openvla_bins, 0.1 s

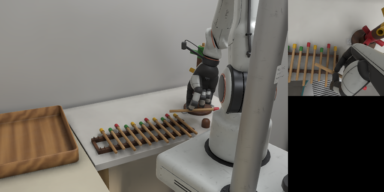R 176 60 1200, -24 92 -30, -6 29 96, 0, tips 25 54 155, 26 78 157, 9 64 90, -14 61 80, -31 60 73. Base. Camera 617, 2 -92 -40

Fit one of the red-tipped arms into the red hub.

142 124 134 123 149 133 0 128 128 128 128 128 128 128 128 128 128 128 128 128 128 128 128 128 128
